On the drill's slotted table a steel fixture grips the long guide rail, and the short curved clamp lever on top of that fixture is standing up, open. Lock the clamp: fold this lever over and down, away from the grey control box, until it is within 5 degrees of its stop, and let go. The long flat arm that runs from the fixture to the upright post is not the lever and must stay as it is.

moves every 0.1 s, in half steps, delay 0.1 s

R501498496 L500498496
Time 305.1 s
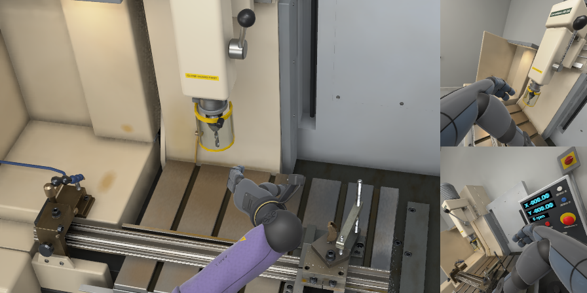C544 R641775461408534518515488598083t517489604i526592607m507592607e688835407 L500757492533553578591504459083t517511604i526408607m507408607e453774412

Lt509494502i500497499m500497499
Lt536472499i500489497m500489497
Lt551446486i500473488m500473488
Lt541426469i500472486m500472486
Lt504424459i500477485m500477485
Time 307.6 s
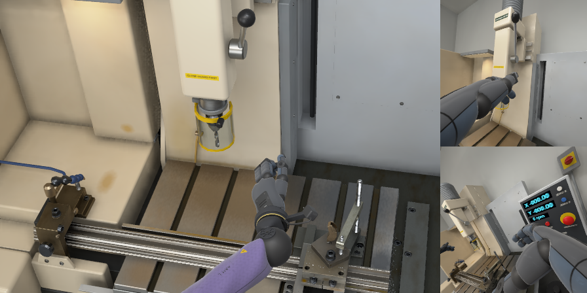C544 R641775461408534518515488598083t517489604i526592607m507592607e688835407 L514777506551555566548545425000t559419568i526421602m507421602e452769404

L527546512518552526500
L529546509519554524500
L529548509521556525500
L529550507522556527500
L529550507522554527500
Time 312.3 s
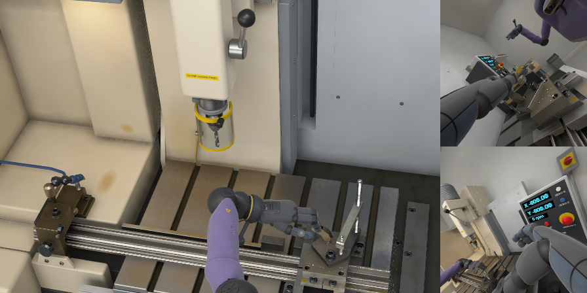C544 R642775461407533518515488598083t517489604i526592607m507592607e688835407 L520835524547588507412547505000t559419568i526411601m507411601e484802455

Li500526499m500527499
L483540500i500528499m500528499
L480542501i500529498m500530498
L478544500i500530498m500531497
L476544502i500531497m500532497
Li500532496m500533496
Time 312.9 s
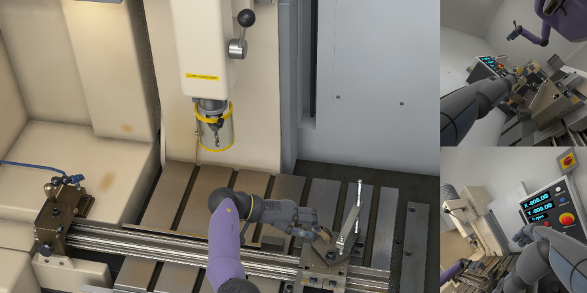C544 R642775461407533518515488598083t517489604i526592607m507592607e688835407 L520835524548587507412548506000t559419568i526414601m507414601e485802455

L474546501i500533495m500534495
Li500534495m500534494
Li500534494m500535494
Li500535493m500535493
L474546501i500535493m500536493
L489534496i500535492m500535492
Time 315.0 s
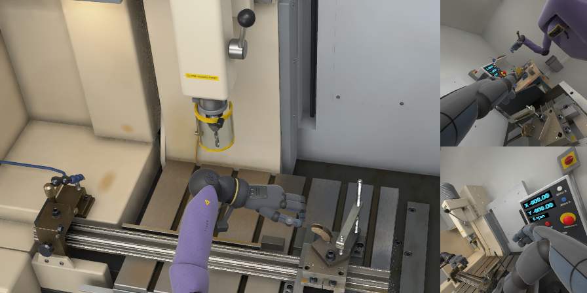C544 R641775461408534518515488598083t517489604i526592607m507592607e688835407 L512807509542590506409542502000t559419568i526421601m507421601e466790439

hold
hold
hold
hold
hold
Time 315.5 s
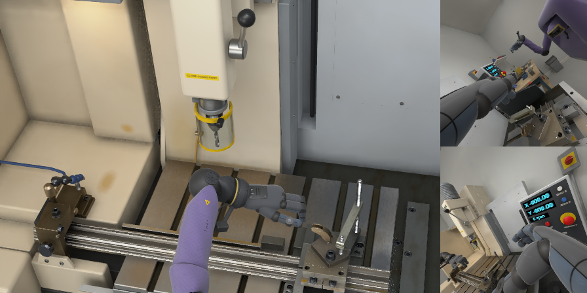C544 R641775461408534518515488598083t517489604i526592607m507592607e688835407 L512807509542590506409542502000t559419568i526421601m507421601e466790439

hold
hold
hold
hold
hold
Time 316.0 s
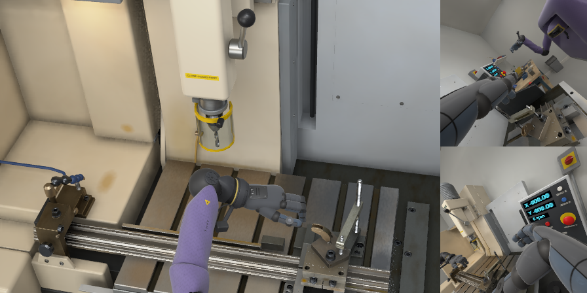C544 R641775461408534518515488598083t517489604i526592607m507592607e688835407 L512807509542590506409542502000t559419568i526421601m507421601e466790439

done
